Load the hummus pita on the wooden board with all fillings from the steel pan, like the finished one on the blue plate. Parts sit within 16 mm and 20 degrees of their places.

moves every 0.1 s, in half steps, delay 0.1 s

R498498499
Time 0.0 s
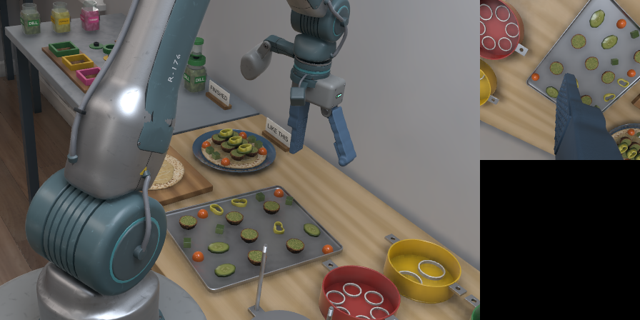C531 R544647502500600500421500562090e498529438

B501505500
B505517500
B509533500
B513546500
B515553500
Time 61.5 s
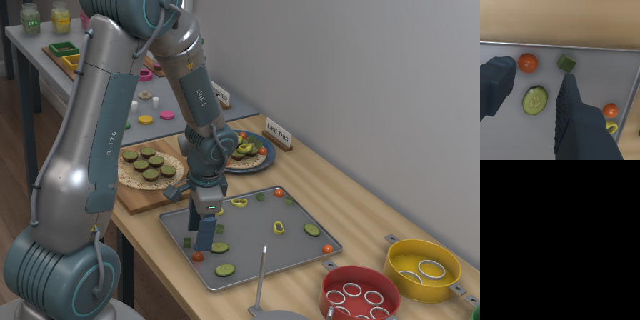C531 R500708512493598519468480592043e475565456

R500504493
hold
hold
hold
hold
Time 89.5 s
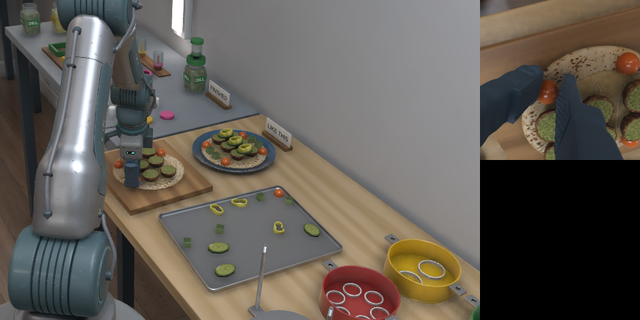C531 R458711565499598519491481598018e456578486

hold
hold
R500498497500502500509
hold
hold
hold
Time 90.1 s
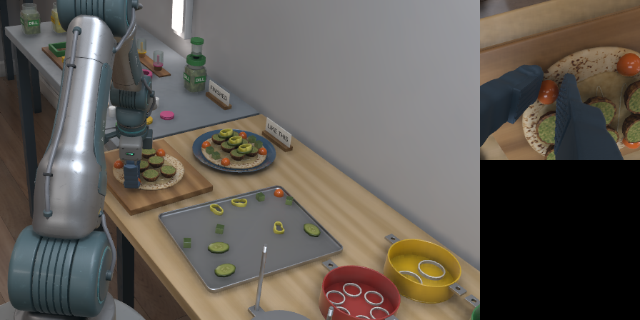C531 R458711565499598519492481598025e456579486

R501496498
R501490498
R501482498
R501462498
R503446500
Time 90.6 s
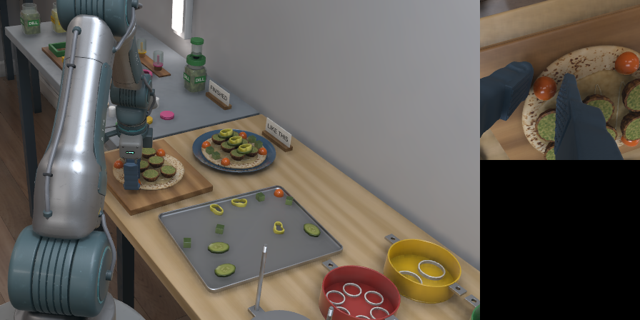C531 R458709565499598519492481598027e456577484

R513444500500502500500
R530458500500504500500
R559472504500508500500
R585482506500512500500
R601490508500514500500
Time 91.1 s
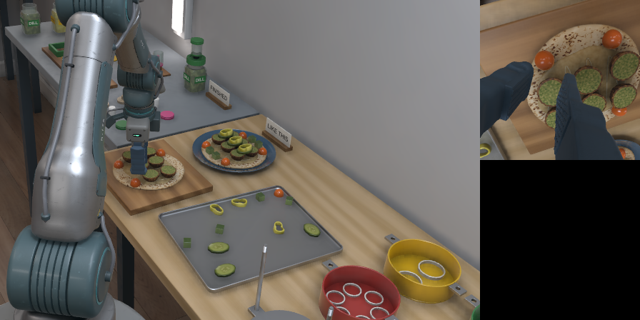C531 R467699566499598519496481598027e460575480

R607496507500512500500
R607498507500512500500
R606496509501512498500
R606496509501514498500
R607498507501514498500
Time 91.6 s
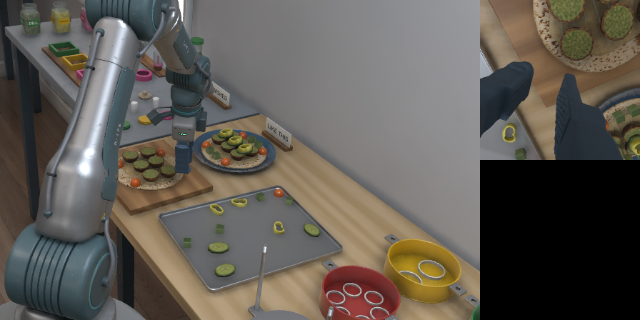C531 R493698568501598519507481598027e472578483

R607498507501512498500
R607498507501512498500
R606496509501514498500
R607498507501514498500
R606508509500512500500
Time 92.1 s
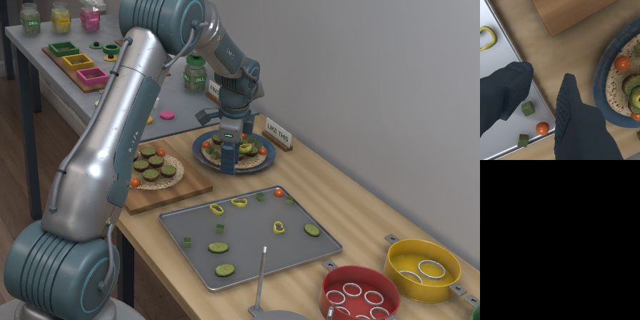C531 R521698571503598519519481596027e484585486

R604520508500512500500
R592536507501512498500
R576544505501512498500
R552540504501508498500
R532528501500506497500
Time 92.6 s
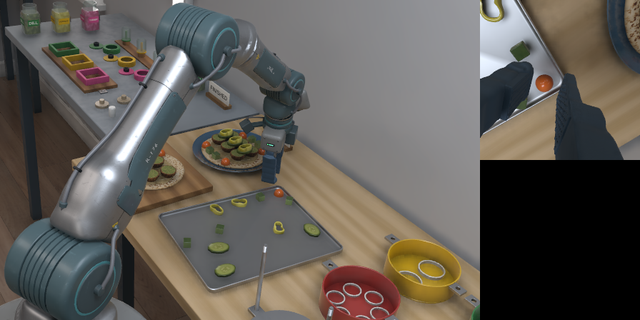C531 R544706573504598518529481594027e497596492

R513514500
hold
hold
hold
hold
hold
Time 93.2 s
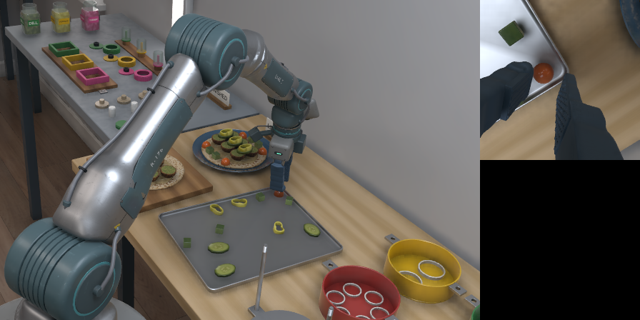C531 R547709573506598518530481594027e497598493

R498496499
hold
hold
R498498499
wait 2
R496510495
R496522492502500501500
R496526492
R499518492
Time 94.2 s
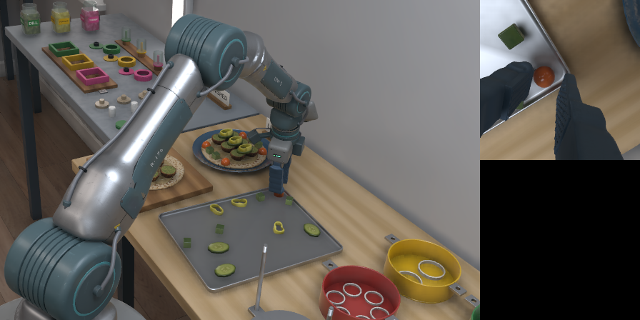C531 R546712573506598518530481593027e498599493

R497508488
R495502484
R494498481
R494498481
R495498484
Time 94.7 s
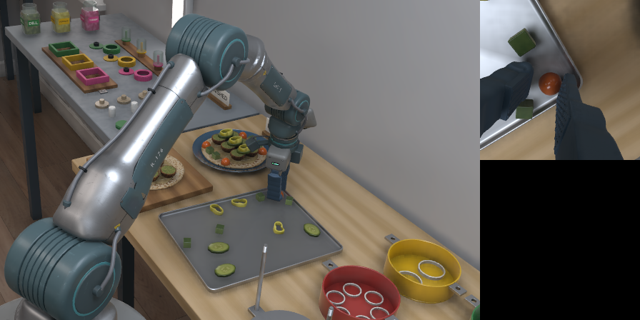C531 R546714570506598519530481593027e498597492

R494498485
R496498489
R499500494
R502502501
R502506504
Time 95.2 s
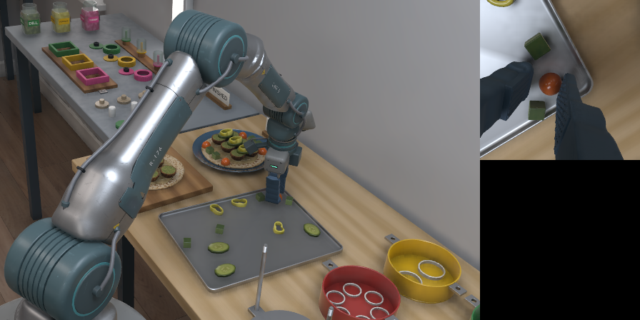C531 R545714568506598519530481593027e497596491

R500510503
R499510502
R498506499
hold
hold
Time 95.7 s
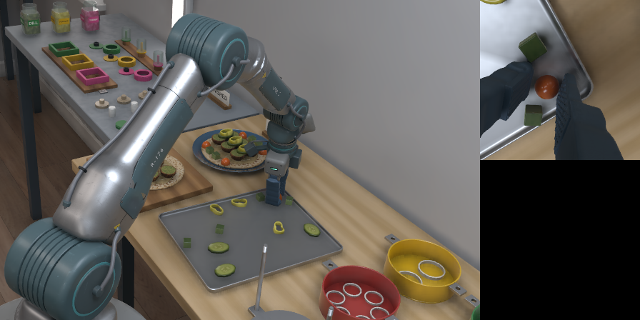C531 R545717569506598518530481593027e498598492

R500498497500500500489
hold
R500498500
R500498500
hold
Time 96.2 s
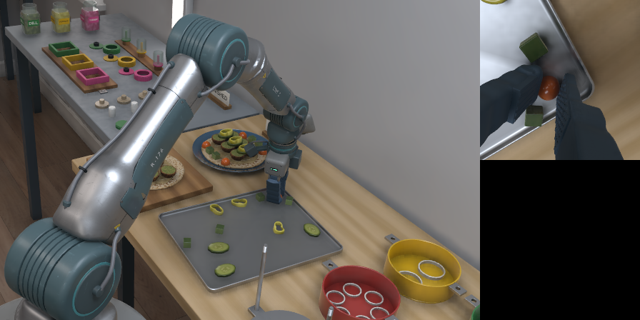C531 R545717569505598518530481593018e498598492

R500492497501500498496
R498484499
R498466499
R497450498500498500500
R487432500500492500500
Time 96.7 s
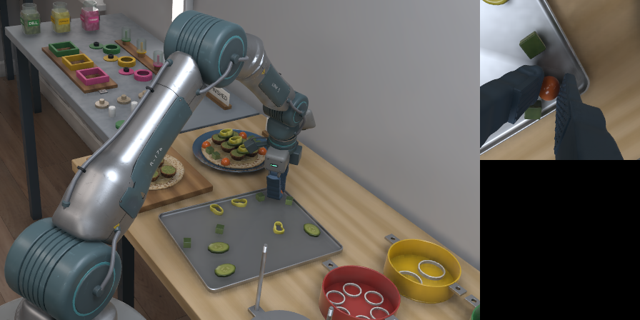C531 R545711569506598519530480593018e497595490

R469424504500482500500
R441434509499470502500
R418456513499460502500
R402478517500456500500
R398492519500456500500
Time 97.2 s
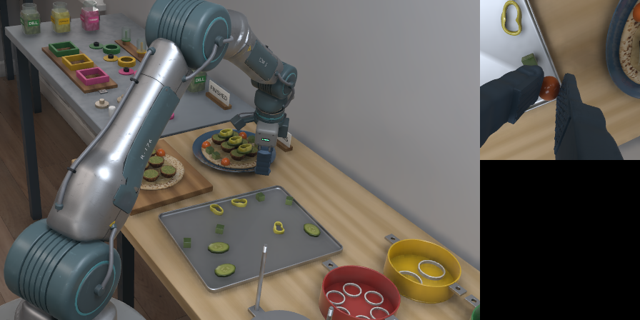C531 R530698572501598519503481598018e488587487

R398496516500456503500
R398498516500456503500
R398498516500456503500
R398498516502456501500
R399502515500456500500
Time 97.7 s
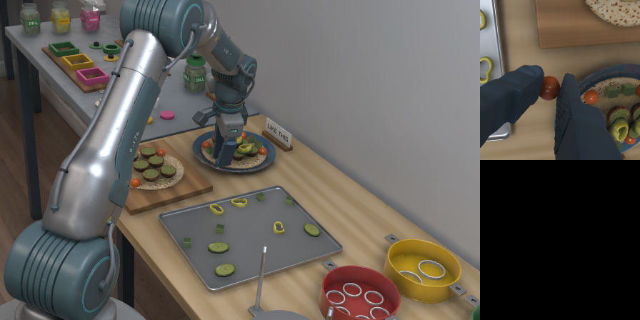C531 R504698577494598518466481592018e478585489

R400506513500458500500
R410512513499460502500
R427516511500462503500
R450514507500470503500
R469510502502480501500
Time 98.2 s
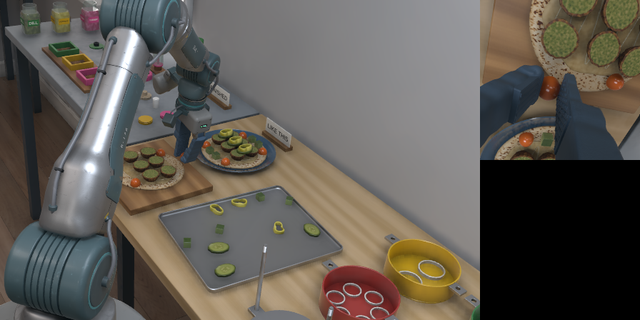C531 R483702580488598514437481575018e471586493

R486504499
hold
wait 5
R502496497
hold
hold
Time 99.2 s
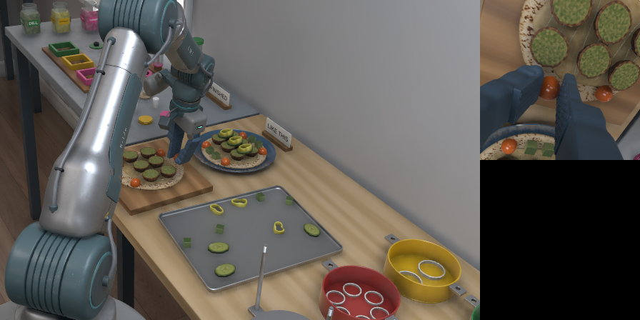C531 R482703580487598514434481573018e470587494

hold
R500510497500492500500
R500522497500486500500
R501532498
R501530498500496500500
R500524497
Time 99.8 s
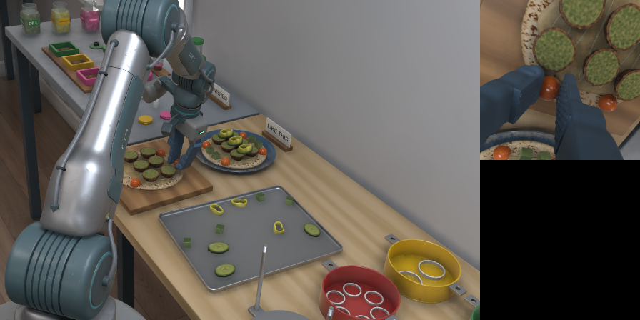C531 R482708581486598513430481568018e471590496

R500514497
R500504497
hold
R500498497
hold
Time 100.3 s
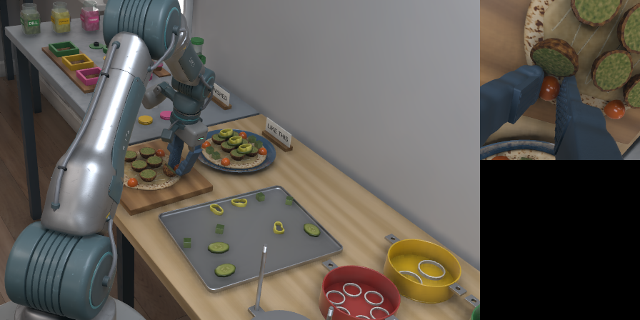C531 R482711581486598513430481568018e471591497

hold
hold
R500496497502500501510
R500496497502500501509
R501496496500500500500
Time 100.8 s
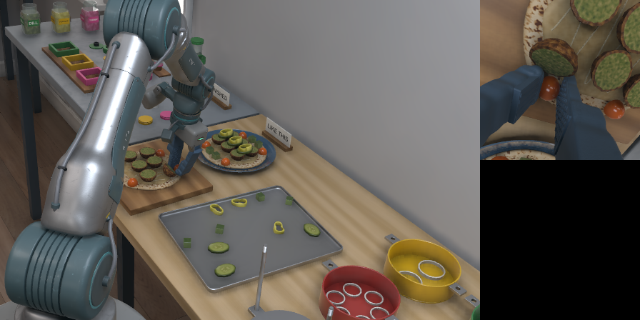C531 R481711581486598514430480568022e471591497

hold
R501496498
R500492500
R498488499
R498482499
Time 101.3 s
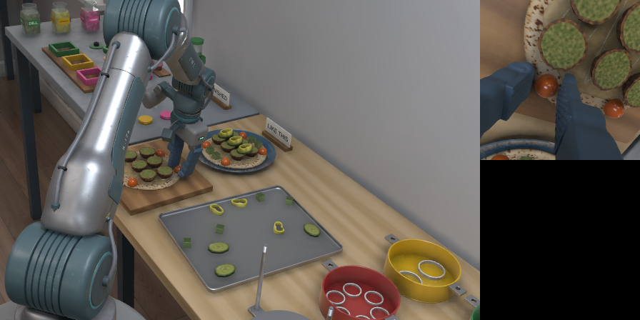C531 R481710581486598513430481568027e471590497

R500478497
R501474498
R501472496
R501470496
R500472497
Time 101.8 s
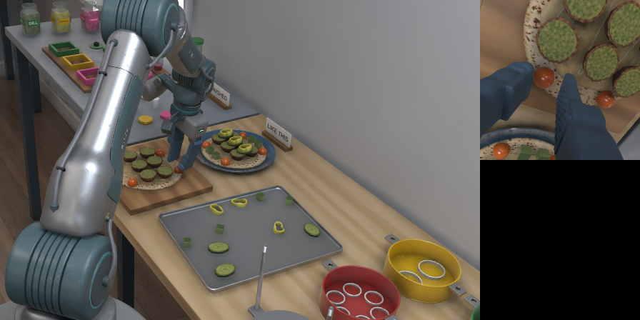C531 R481704581486598513430481568027e471588495

hold
hold
hold
hold
R513484492500488500496
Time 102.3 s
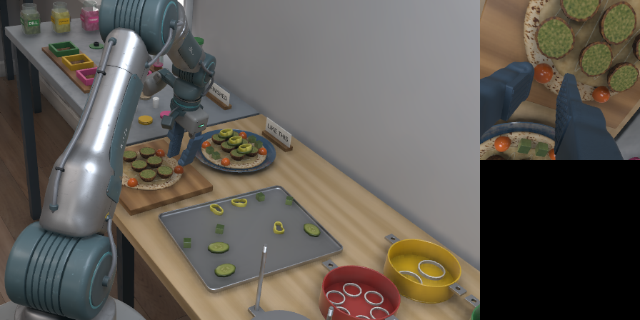C531 R481702581486598513430481568027e470587494

R528472486502472501500
R555470476502454501500
R577482467502444501500
R590492463499438502500
R596496462499436502500
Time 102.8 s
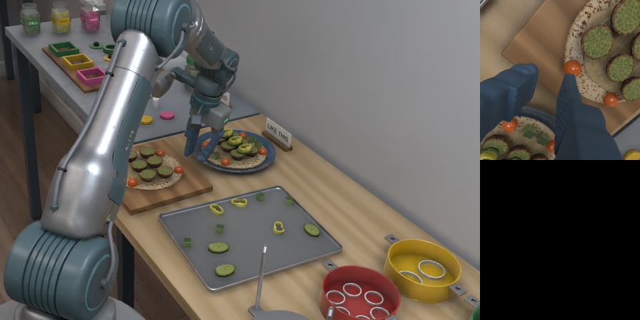C531 R496698575481598508409480536023e478588492

R596496462500436500500
R597498460500436500500
R596508459500436500500
R594522461500436500500
R584538465500438500500
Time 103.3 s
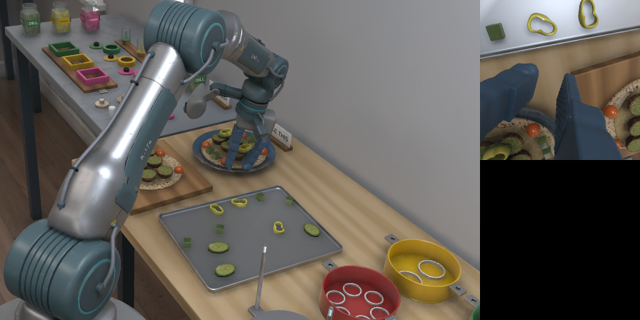C531 R520700566479598496404479481023e491595493

R570546470500444500500
R548542479498458499500
R530530487498472499500
R512514494498486499500
R504504495
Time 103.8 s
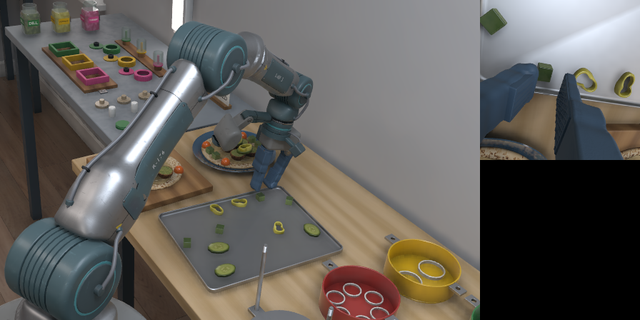C531 R532709561481598489416478451023e498603496

R500498497501500498500
hold
hold
hold
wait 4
R496508499
